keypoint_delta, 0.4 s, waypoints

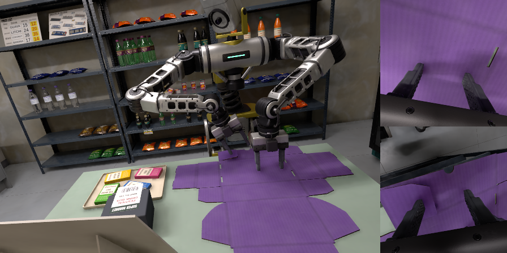R 131 418 806, 41 91 -2, 91 -41 -5, 66. L 212 443 684, 0 100 -1, 100 0 -6, 66. Base. Camera 457, -5 35 93, 99 15 0

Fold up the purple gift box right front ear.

R472459484476499501474519501 L501514500504500502495500502 B500500500
